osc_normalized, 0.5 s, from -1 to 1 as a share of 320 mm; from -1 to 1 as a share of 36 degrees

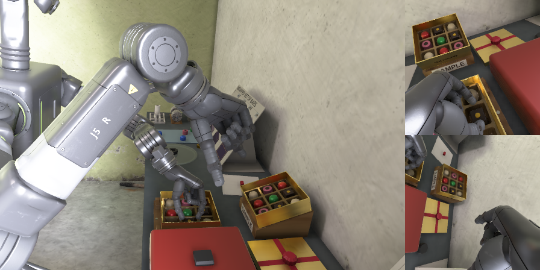R 499 -422 327, 44 -29 -85, 56 83 0, 72, tips 15 -12 123, 16 105 124, 6 44 75, -10 40 66, -21 39 60. L 481 -175 51, 3 -42 -91, -100 -1 -3, 17, tips 15 -25 124, 16 -68 126, 6 -44 67, -10 -40 60, -22 -40 54. Base. Camera 362 -855 542, 18 92 -35, 98 -16 8

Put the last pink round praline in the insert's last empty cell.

[0.000, 0.000, 0.000, 0.000, 0.000, 0.000, -0.50, 0.000, 0.000, 0.000, 0.000, 0.000, 0.000, 0.000, 0.000, 0.000, 0.000, 0.000, 0.000, 0.000, 0.000, 0.000, 0.001, 0.001, 0.025, 0.000, 0.000, 0.000, 0.65, 0.000, 0.004, 0.000, -0.003, -0.005, 0.000, 0.000, -0.001, 0.010, 0.001, 0.000, 0.009, -0.002, -0.001, 0.011, 0.000, 0.000, 0.000]
